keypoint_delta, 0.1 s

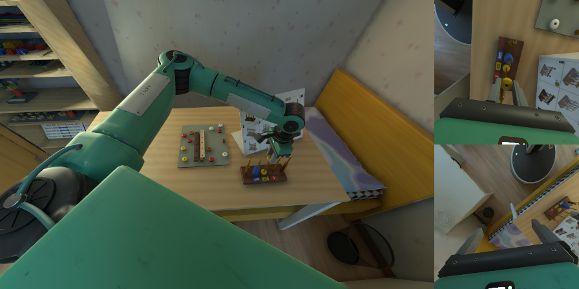R 516 195 21, 0 100 0, -89 0 45, 110. L 221 496 336, -1 100 0, -9 0 100, 25. Base. Head 27 51. Camera 658, 0 78 63, 100 0 0

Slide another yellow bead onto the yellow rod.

R500500500500500500500500500 L500514499503500476498500526 B500500500 E499500
